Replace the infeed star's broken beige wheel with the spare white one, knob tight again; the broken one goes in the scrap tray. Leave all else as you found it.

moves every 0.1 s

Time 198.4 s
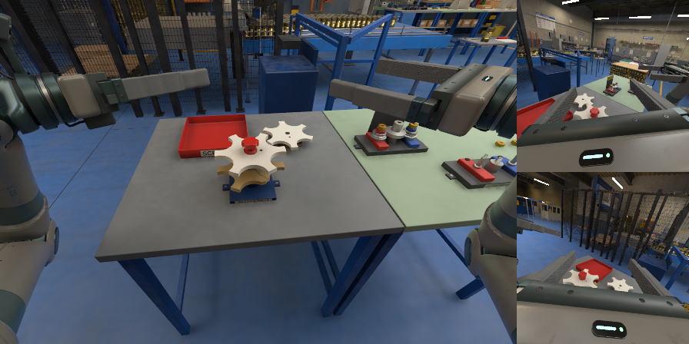C541 R542532348436507577577495564128e620604302 L469534350577507564563472428128e379604310 E504541

R500499499 L500499499
R500497499 L500497499
R500491499e499493500 L500491499e501493500
R500482498e499485499 L500482499e501484500
R500473498e499475500 L500473498e501475500
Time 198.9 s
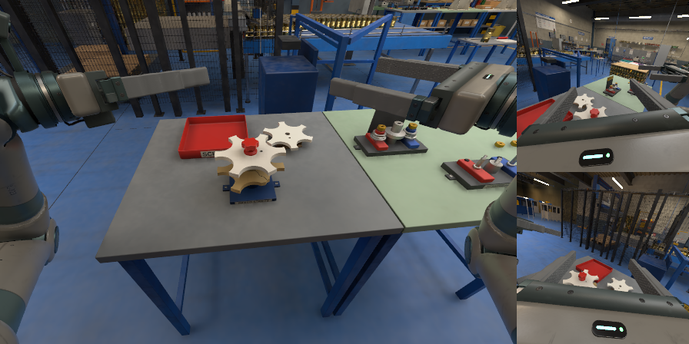C542 R542532348436507577577495564128e620603302 L469534350577507564563472428128e379604310 E504541

R500466498e500468502 L500465498e501468503
R500465498e500467503 L500465498e501467503
R500467499e500470501 L500467499e501469502
R500468499e499471500 L500469499e501471501
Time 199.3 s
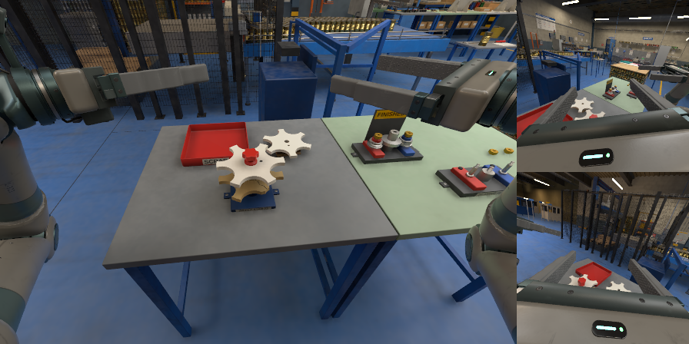C541 R542531347436507577577495564128e620602303 L469533350577507564563472428128e379602311 E504541

R500469499e499471500 L500469499e501471500
R500470498e499473499 L500470498e501472499
R500472498e499475498 L500472498e500474498
R500477498e499480495 L500477499e501480495
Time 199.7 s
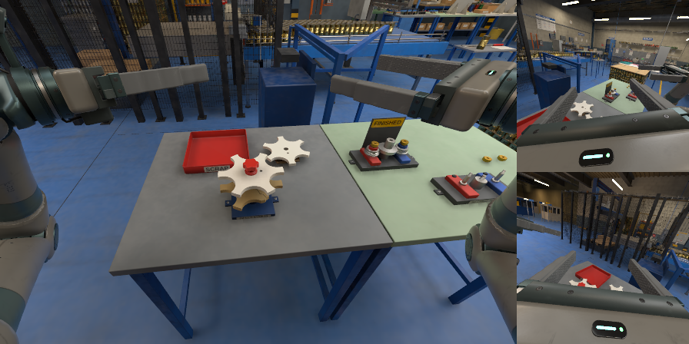C541 R542531347436507577577495564128e620602303 L469533350577507564563472428128e379602311 E504541

R500484499 L500485499e501487496
R500492499
hold
hold
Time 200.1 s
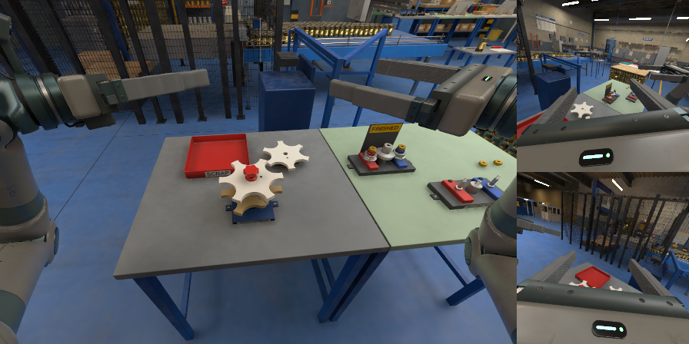C541 R542532348436507577577495564128e620604302 L469534350577507564563472428128e379604310 E504541

hold
L501498498 B505501500
B516504500
B530507500
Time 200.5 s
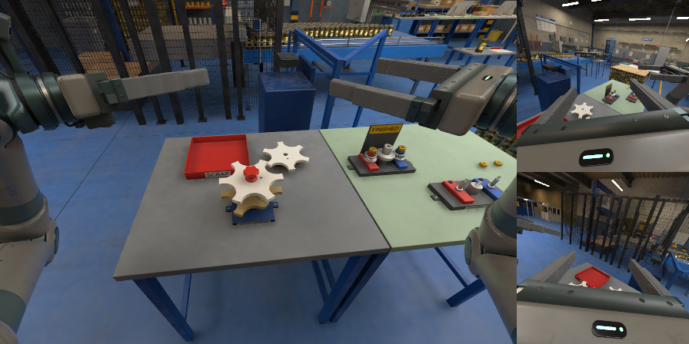C541 R542532348436507577577494564128e619604304 L469534350577507564563473427128e379604312 E504541

B541509501
B548510501
B549511501
B546510500
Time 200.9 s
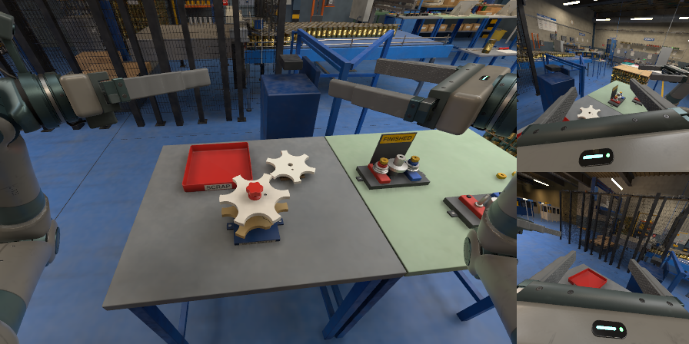C542 R542533348436507577577495564128e620604301 L470535350577508564563472428128e379604309 E504541

B539508500
B528506500
B515503500
hold
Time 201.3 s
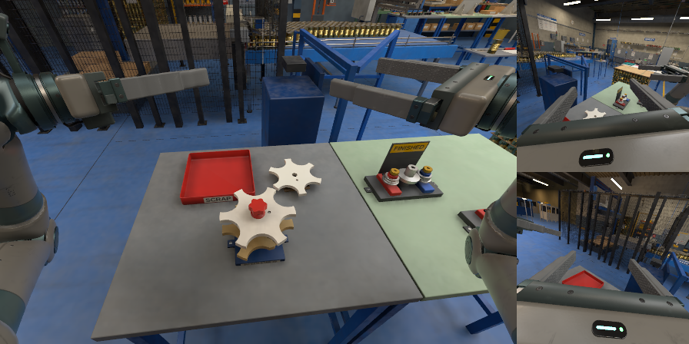C542 R542532347436507577577495564128e620603301 L469534349577507564563472428128e379603308 E504541

hold
L501498497
hold
R500501503
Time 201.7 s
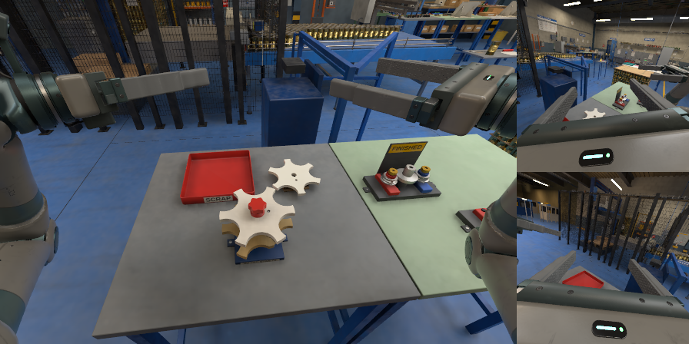C541 R542532347436507577577495564128e620603303 L469534350577507564563473427128e379604311 E504541

hold
hold
hold
hold
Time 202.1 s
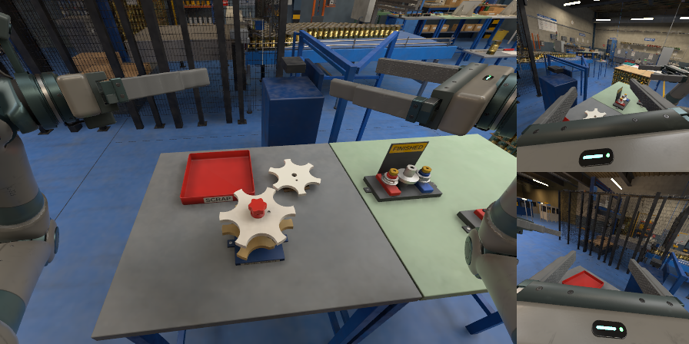C542 R542532347436507577577495564128e620603302 L469534350577507564563472428128e379604310 E504541

hold
hold
E499503
E494518
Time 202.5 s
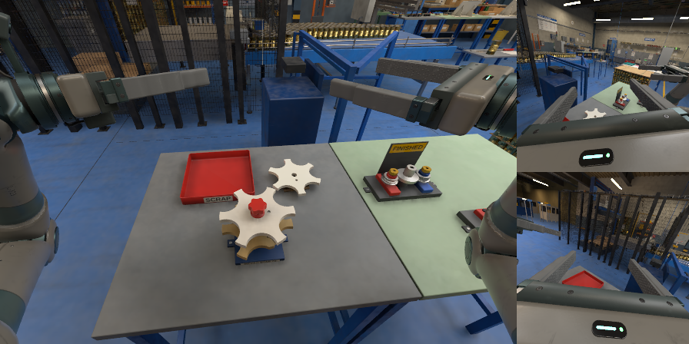C542 R542532347436507577577495564128e620603302 L469534350577507564563472428128e379604310 E504541

E486538
E482550
E484543
hold
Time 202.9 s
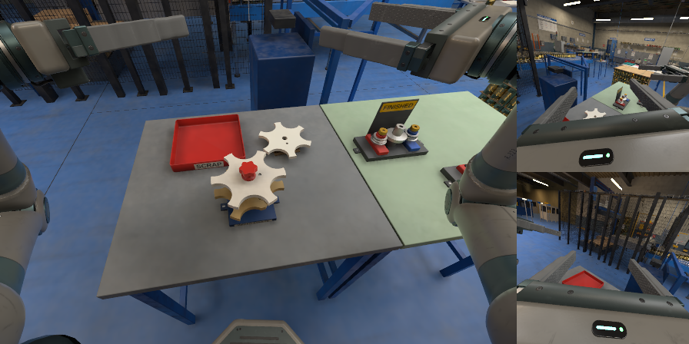C551 R535528352432507573573495569128e615600311 L462531350573507568567472431128e374600305 E501551

hold
hold
hold
hold
hold
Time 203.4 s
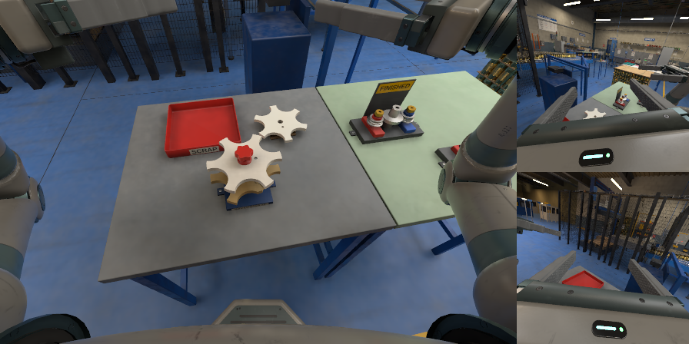C553 R533528353431507572572495570128e614599313 L460530350572507569568472432128e373600303 E500553

R495507498497500497460 L496511495499502502500
R490516498492501493460 L492524492498504505500
R482529497485502487461 L485544487496508510500
R477539495479503481500 L480558483495511514500
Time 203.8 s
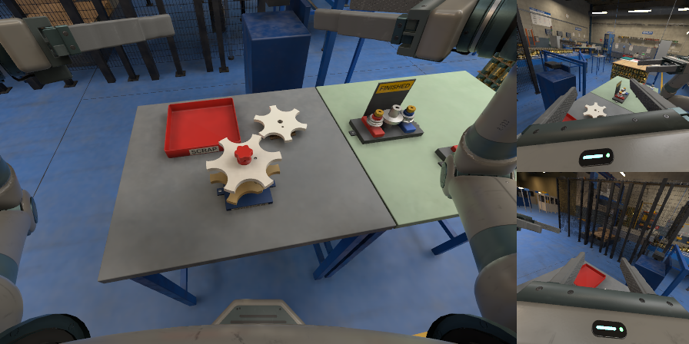C553 R529533352432520571572496569074e614595316 L457538347574514566567475430128e370603297 E500553

R475545494474505477500e501435527 L476568480494515519500
R476547494471507475500e504420525 L475571479493517522500e474512450
R480547494470510474500e503410523 L476572478493519524500e478505458
R483546493469512475500e494409521 L476572478494519525500e481500465
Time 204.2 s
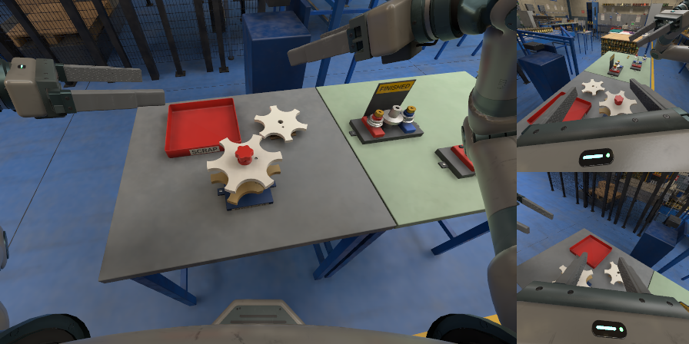C553 R521549351448557564576497565074e614573324 L450561342579536550558484420128e361608281 E500553

R484545492468515476500e484413520 L475572478495519526500e482498470
R484543492467517478500e475418517 L474572478496519526500
R483542491468520481500e468425514 L472572478497518525500
R482541490468523483500e465434512 L472570479498517522500
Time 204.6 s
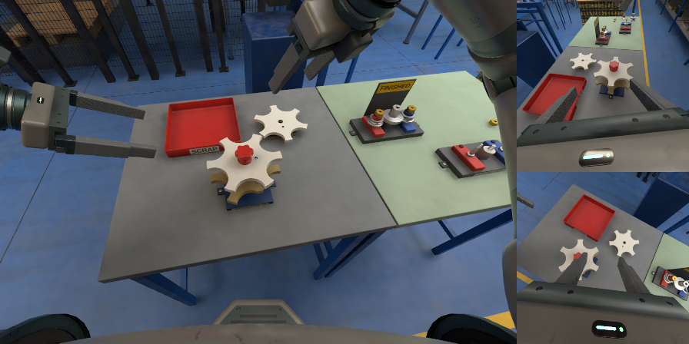C553 R515562349475586545586499550074e608546330 L442584335575558532543495410128e356608271 E500553

R481541490470525487500e462442509 L476560482499513518500
R479541489471528489500e461451508 L481548485499509513500
R478541490474530493500e461460506 L489530490500505508500
R476540491477532496500e461478508
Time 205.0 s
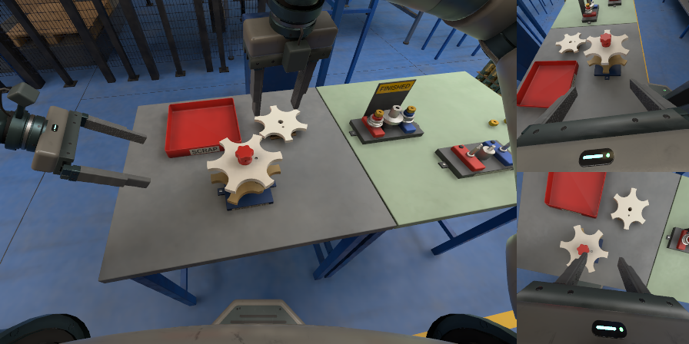C553 R508576346496598519598500522074e596529333 L436599331569568525534500406128e355610262 E500553

R474541492481534498500e464496510
R472542492485534500500e465512512
R470542493489533501500e467522513
R471540494493529501500e472523511
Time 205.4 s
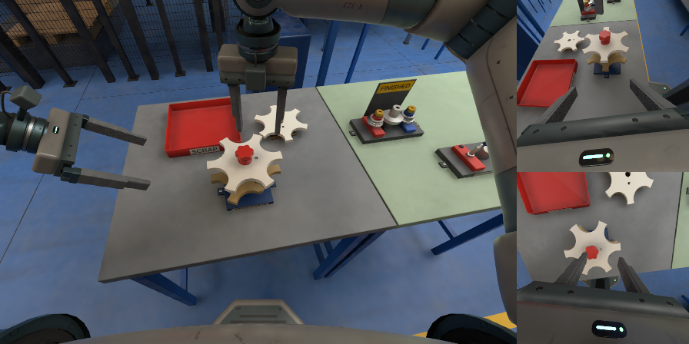C553 R499590344501600503599500485074e584529336 L435600331568569524533500406128e354610261 E500553

R475532495496523501500
R482525496498516501500
R488515498499510501500
R494509498500505501500
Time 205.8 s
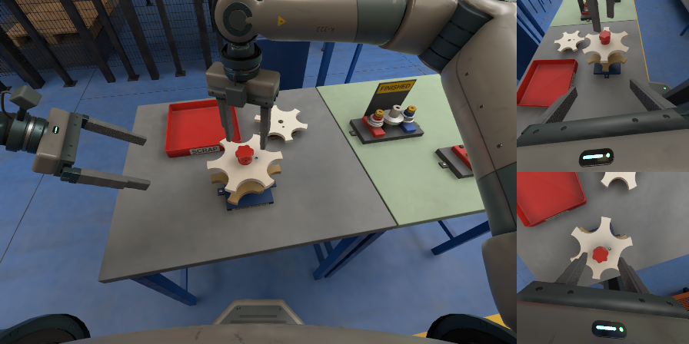C553 R493597343501600500595499467074e578534339 L436600331568569524533500406128e355610262 E500553

R498505499
L501499499
R500500499
hold
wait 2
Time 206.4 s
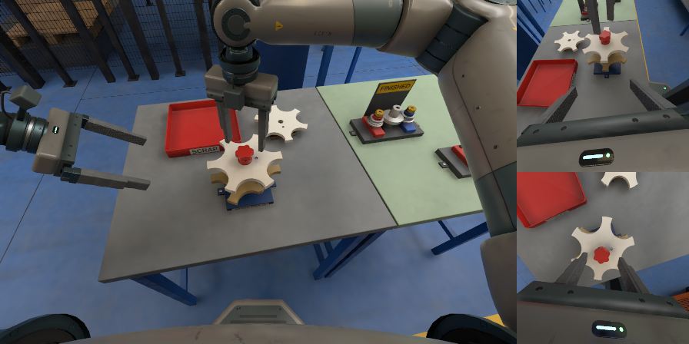C553 R492598343500600500594500467074e577535339 L435600331568569524534500406128e354610261 E500553

hold
R502498498 L502498498
hold
R502498498
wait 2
R500508498500501500500
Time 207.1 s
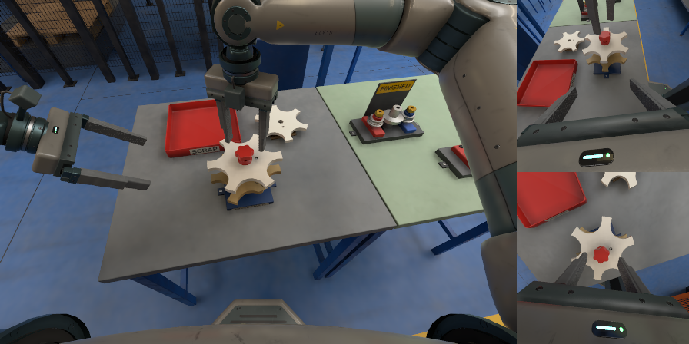C553 R492598343500600500594500467074e577535339 L436600331568569524533500406128e354610262 E500553

R499518498
R498528498
R499532499
R500529499
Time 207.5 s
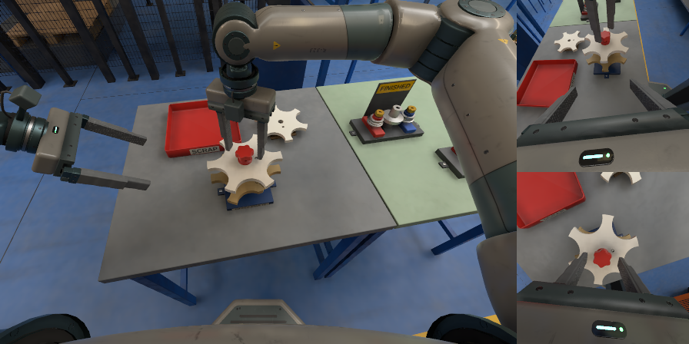C553 R492607343500600500594500466074e577539339 L436600331568569524534500406128e354610262 E500553

R501522499
hold
R501505499
hold
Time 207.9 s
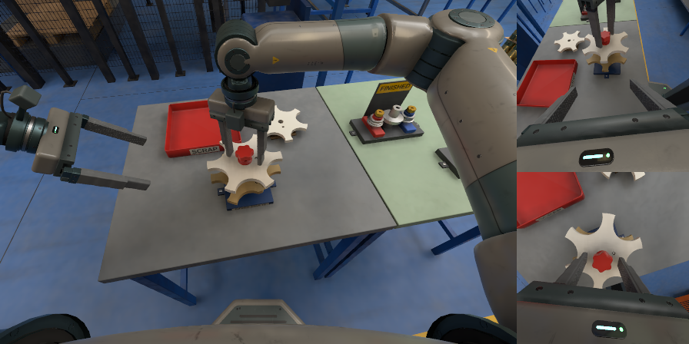C553 R492611343500600500594500466074e577543340 L436600331568569524534500406128e354610262 E500553

hold
hold
R501499499500500500460
R501499499500500500460
R501499499500500500460
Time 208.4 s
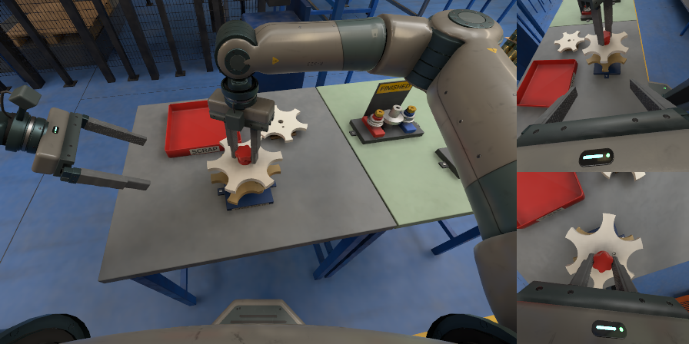C553 R491611343500600500594500466042e577543340 L436600331568569524534500406128e354610262 E500553

R502499498500500500490
R502499498500499500490
R502499498500492500490
R502500499500482500500
R502500499500462500500
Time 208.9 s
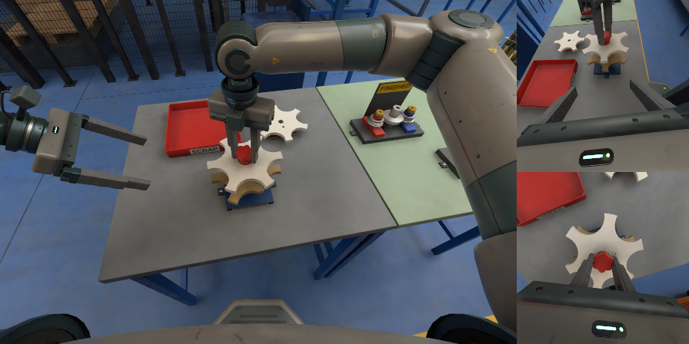C553 R492611343500600500596500471042e577543340 L436600331568569524534500406128e355610262 E500553

R502500499500443500500
R502499499500429500500
R502499499500423500500
R502499499500421500500
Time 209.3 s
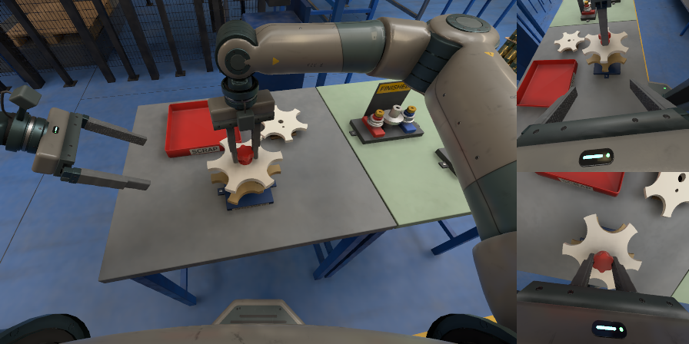C553 R492611343500600500593500537042e577545340 L436600331568569524534500406128e355610262 E500553

R501499499500422500500
R501499498500422500500
R501498498500422500500e500501500
R501498498500421500500
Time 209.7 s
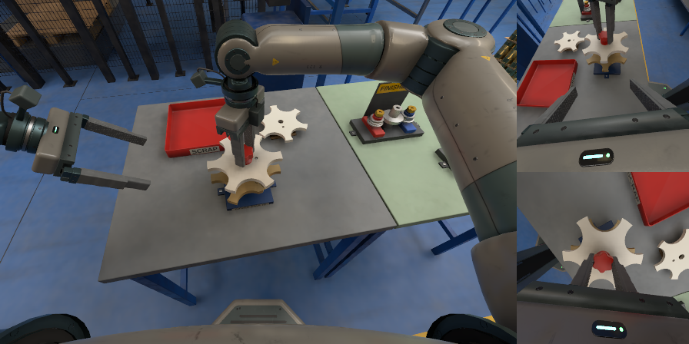C553 R492611343500600500533500594042e577546340 L436600331568569524534500406128e354609262 E500553

R501498498500421500500
R501497498500421500500
R501497498500421500500
R501497498500421500500
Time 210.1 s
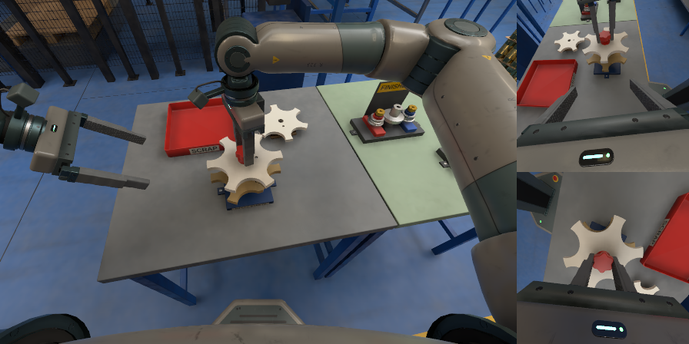C553 R492610343500600500450500587042e577546340 L436599330568569524534500406128e354609262 E500553

R501497498500421500500
R501497498500422500500
R501497498500422500500e500500500
R501497497500422500500 Le502499500
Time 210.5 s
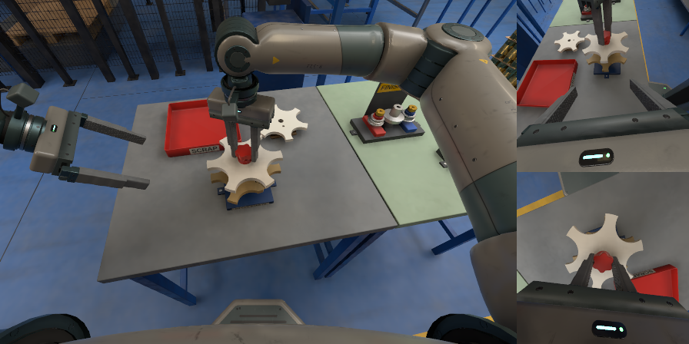C553 R492610343500600500402500519042e577547340 L436599330568569524534500406128e354609262 E500553

R502497497500421500500
R502497497500421500500
R502497497500421500500
R502497497500421500500
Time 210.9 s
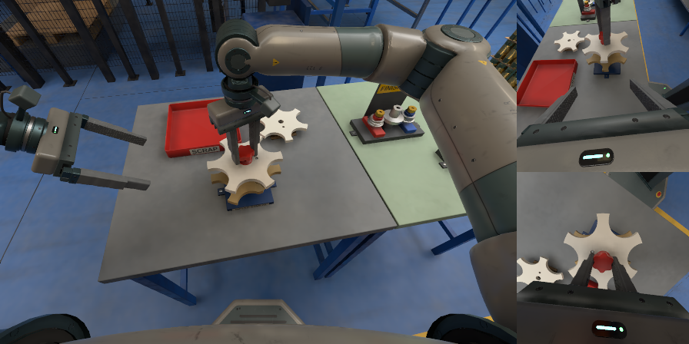C553 R492611343500600500421500438042e577548340 L436600330568569524533500406128e355610261 E500553

R502497498500425500500
R502497498500445500500
hold
R502497498500487500500
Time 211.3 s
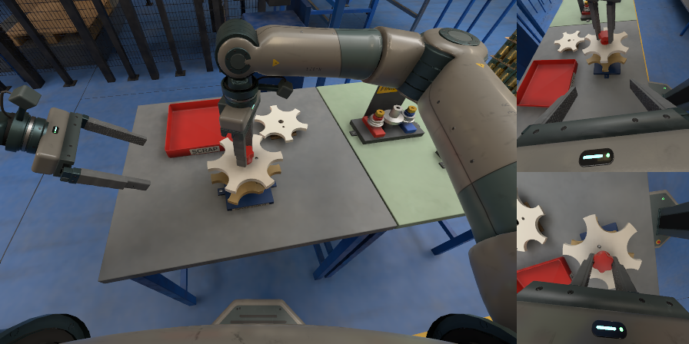C553 R492611343500600500476500403042e577549340 L436600330568569524533500406128e355610261 E500553

hold
hold
hold
hold
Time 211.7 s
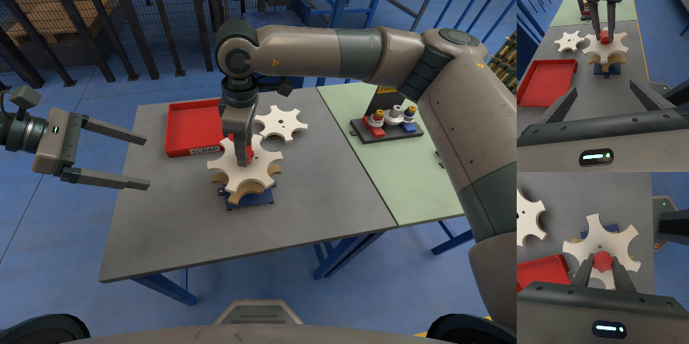C553 R492611343500600500480500402042e577549340 L436600330568569524533500406128e355610261 E500553

R502497498500501500520
hold
hold
hold
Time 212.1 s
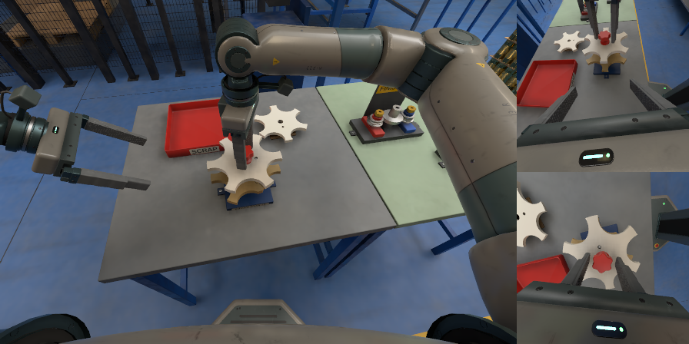C553 R492610343500600500480500402062e576549340 L436600331568569524533500406128e354610262 E500553

R500500499500512500500
R501501499500534500500
R501502499500555500500
R501501499500569500500
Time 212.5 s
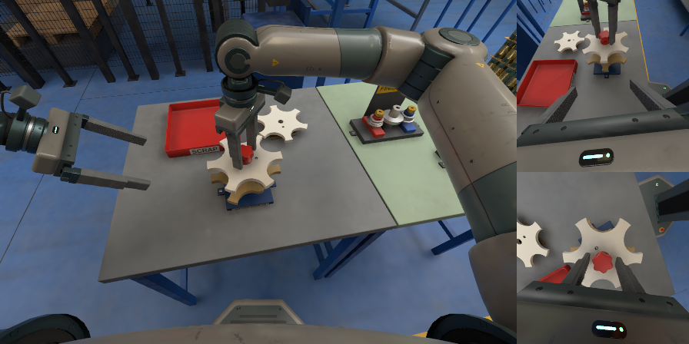C553 R492611343500600500446500416062e576549340 L436600331568569524534500406128e355610262 E500553

R501500499500574500500
R501499499500575500500
R501499499500576500500
R501499499500576500500
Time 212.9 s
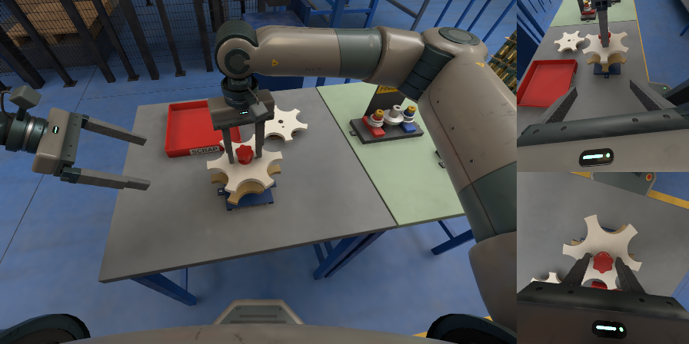C553 R492611343500600500401500483062e576549340 L436600331568569524533500406128e355610262 E500553

R501499498500576500500
R501499498500576500500
R501499499500576500500e500496500
R501499499501576500500
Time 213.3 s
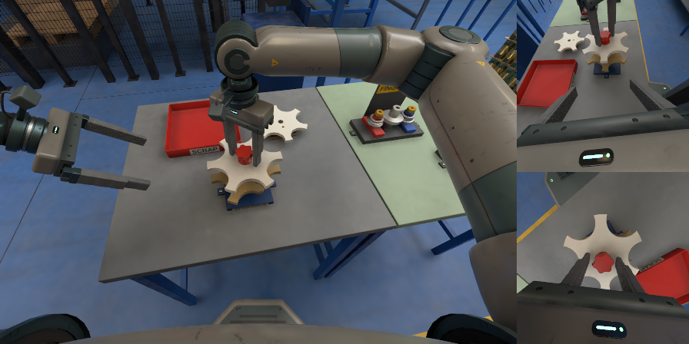C553 R491611343500600500421500561062e576549340 L436600331568569524533500406128e354610262 E500553

R501499499501576500500
R501499499501576500500
R501499499500576501500
R501499499500576501500
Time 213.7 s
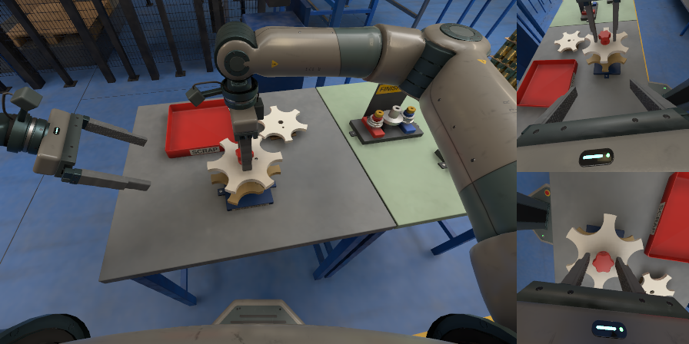C553 R492612343500600500492500600062e576548340 L436600331568569524534500406128e355610261 E500553

R501499499500576501500e501497500
R501499499500576500500 Le500500503
R501499499500576500500e499495500
R501500499500576500500
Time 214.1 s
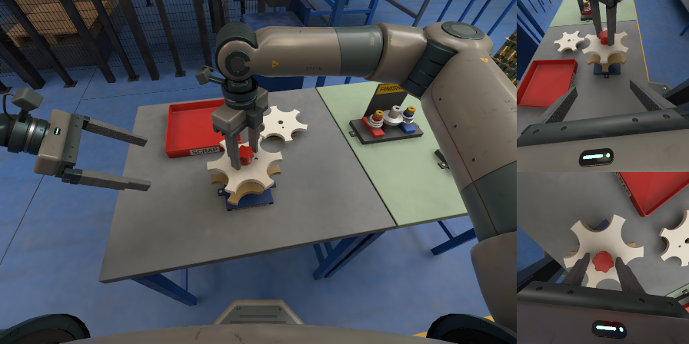C553 R491612343500600500568500573062e577547340 L436600331568569524533500406128e355610261 E500553

R501499499500576500500
R502499499500576500500
R502499499500576500500
R501499499500576500500e500493499
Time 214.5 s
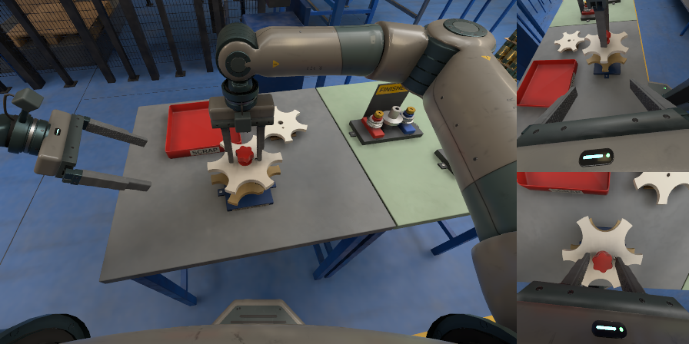C553 R492612343500600500600500499062e577546340 L436601331568569524534500406128e355610261 E500553

R501499499500576500500
R501499499500567500500
R501498499500546500500
hold
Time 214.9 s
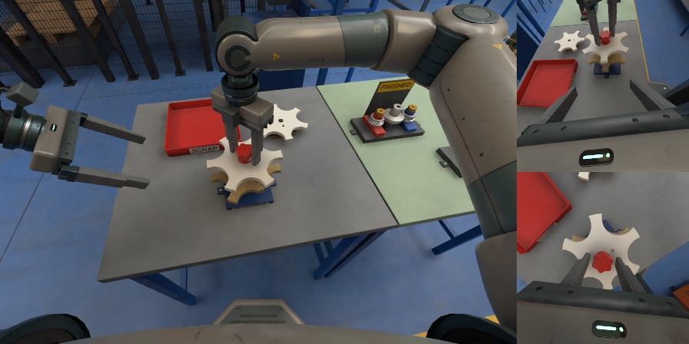C553 R492610343500600500578500437062e577541340 L436598331568569524534500406128e354609262 E500553

hold
hold
hold
R501499499500500500460
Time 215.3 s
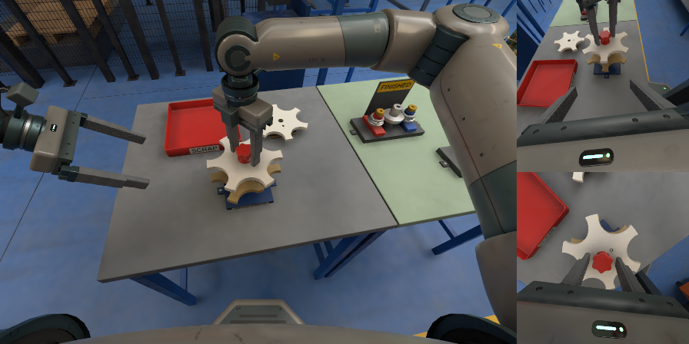C553 R492610343500600500575500433062e577541340 L436598331568569524534500406128e354609262 E500553

R501499498500500500460
R501499498500500500460
R501499498500500500490
R501499498500498500490
R501499498500481500490
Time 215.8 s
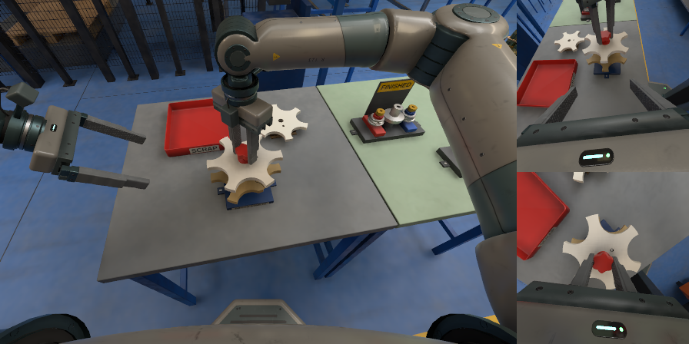C553 R492610343500600500575500434042e577541339 L436598330568569524534500406128e354609262 E500553

R501499498500459500500
R501499498500439500500
R501499498500429500500
R501499498500425500500
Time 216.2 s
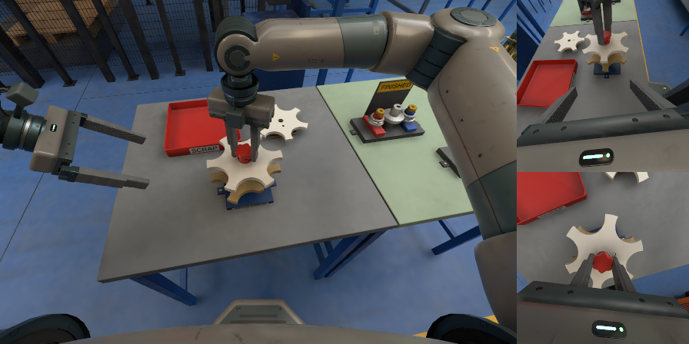C553 R491610343500600500598500480042e577543340 L436598330568569524534500406128e354609262 E500553

R501499498500424500500
R501499498500423500500
R501499498500423500500
R502498498500423500500
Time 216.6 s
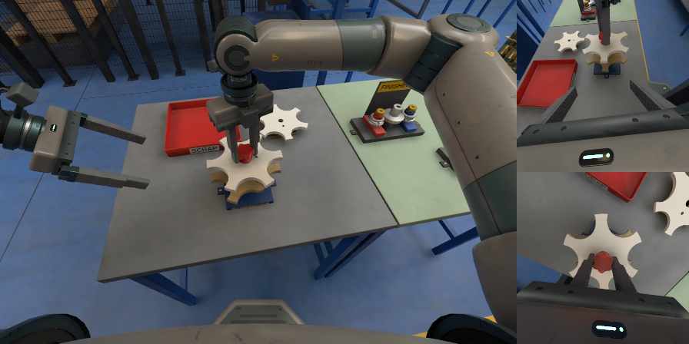C553 R491610343500600500581500558042e576545340 L436598330568569524534500406128e354609262 E500553

R502498498500423500500e501501500
R502497498500423500500
R502497498500423500500
R502497498500423500500
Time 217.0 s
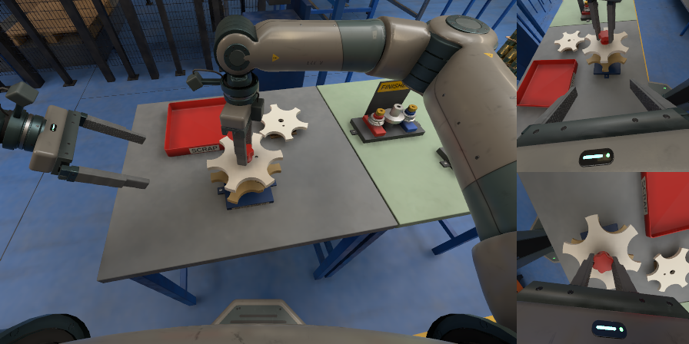C553 R492609343500600500512500599042e577545340 L436598330568569524534500406128e354609262 E500553

R502497498500423500500
R502497498500423500500
R502497498500423500500
R502497498500423500500
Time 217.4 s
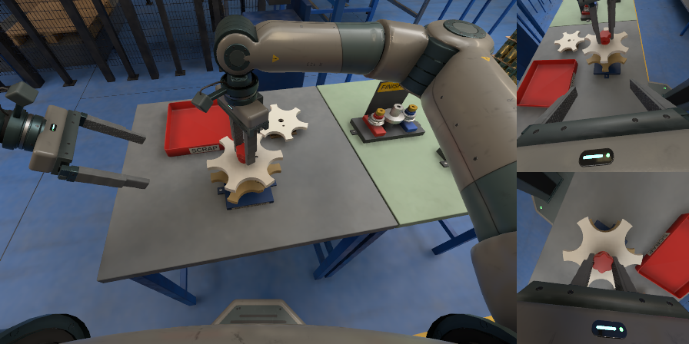C553 R492609343500600500434500575042e577547340 L436598330568569524534500406128e354609262 E500553

R502497498500423500500
R502497499500423500500
R501497499500423500500
R501497499500423500500
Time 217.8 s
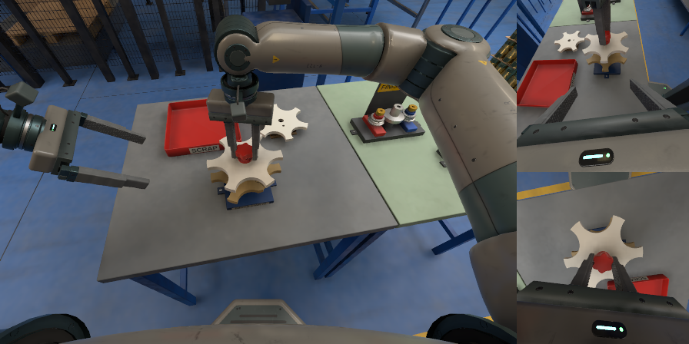C553 R492609343500600500400500502042e577548340 L436598330568569524534500406128e354609262 E500553

R501497499500423500500
R501497499500424500500
R501497499500424500500e500498500
R501497498500424500500
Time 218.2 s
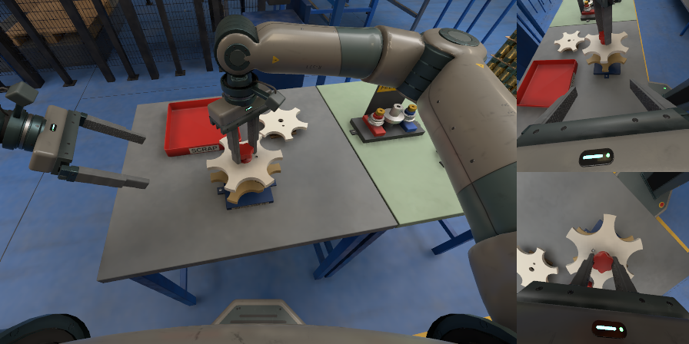C553 R491609343500600500431500427042e576549340 L436598331568569524533500406128e354609262 E500553

R501497498500438500500
R501497498500461500500
hold
hold
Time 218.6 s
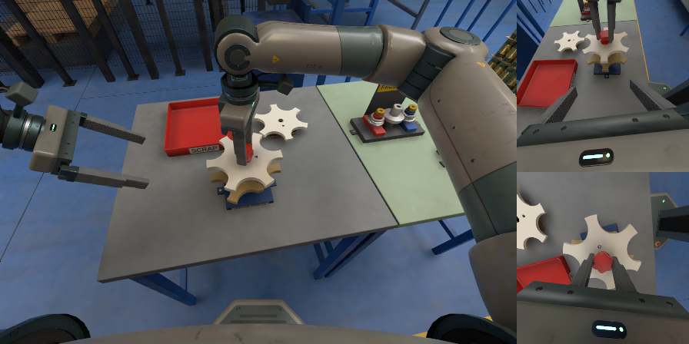C553 R491609343500600500478500402042e576549340 L436598330568569524534500406128e354609262 E500553

R501497498500498500500
hold
hold
R501497498500500500520
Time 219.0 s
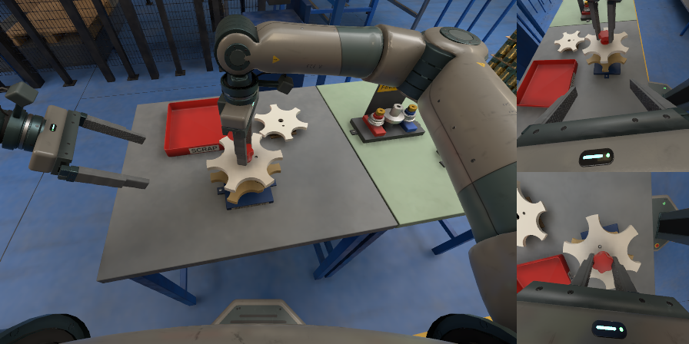C553 R491609343500600500480500402042e576549340 L436598330568569524534500406128e354609262 E500553

hold
hold
hold
R501500500500505500500
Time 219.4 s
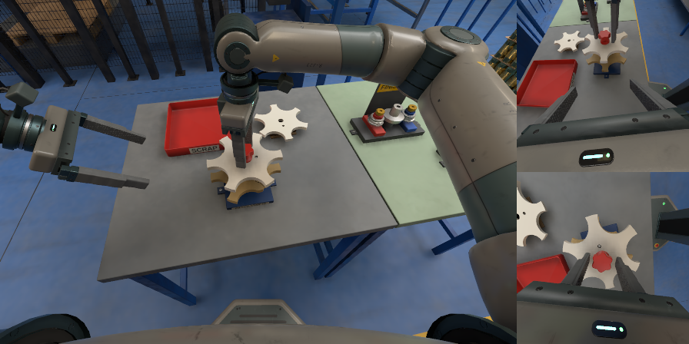C553 R491609343500600500480500402062e576549340 L436598331568569524534500406128e354609262 E500553

R501501500500525500500
R501501499500547500500
R501501499500565500500
R501501499500572500500
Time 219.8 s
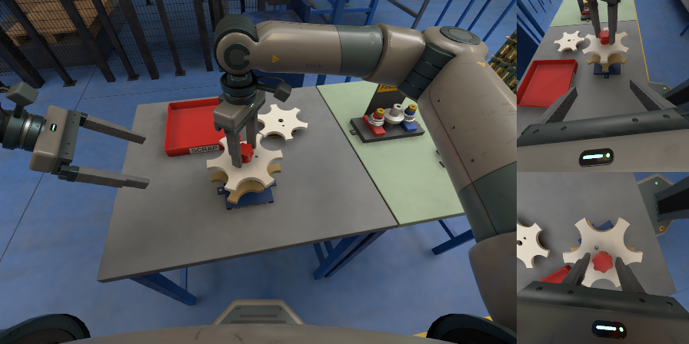C553 R491609343500600500444500417062e576549340 L436598331568569524534500406128e354609262 E500553

R501500499500575500500
R501499499500576500500
R501499499500576500500
R501499499500576500500
